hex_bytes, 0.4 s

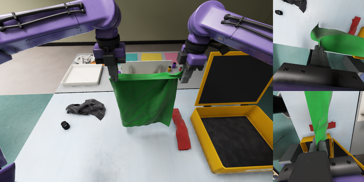R 189 313 371, 0 100 0, -6 0 100, 7. L -83 291 357, 0 100 0, 100 0 5, 2. Base. Head 9 46. Camera 790, 0 72 70, 100 0 0

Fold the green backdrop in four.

800800800800800800FFF800800800800800800FC5800800800800800
